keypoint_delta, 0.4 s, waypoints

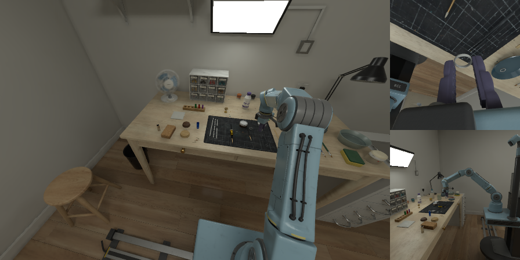R 388 512 572, 8 99 -9, 78 0 62, 21. Base. Camera 628, 0 67 74, 100 0 0

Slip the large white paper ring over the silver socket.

R500500500505500504496500496 B501618501
